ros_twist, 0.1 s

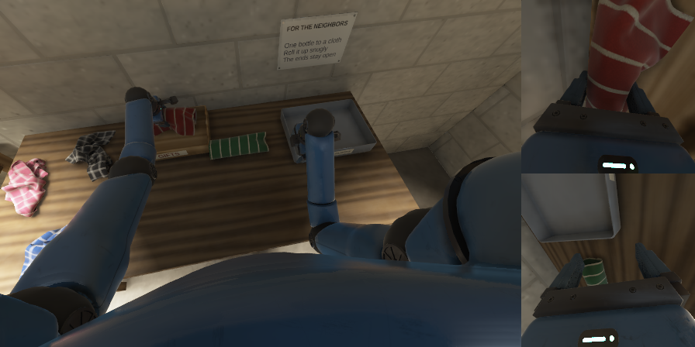R 506 -234 129, 34 0 -94, -94 1 -34, 93. L 814 277 78, 50 0 -87, -87 0 -50, 67. Base. Camera 95 -12 745, 47 -9 -88, -19 -98 0

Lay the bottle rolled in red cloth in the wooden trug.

right_twist: {linear: {x: 0.000, y: 0.000, z: 0.000}, angular: {x: 0.00, y: 0.00, z: 0.00}}
right_gripper: {position: 0.093}
left_twist: {linear: {x: 0.013, y: -0.001, z: 0.027}, angular: {x: -0.01, y: -0.03, z: 0.00}}
left_gripper: {position: 0.060}
cmd_vel: {linear: {x: 0.000, y: 0.000}, angular: {z: 0.00}}
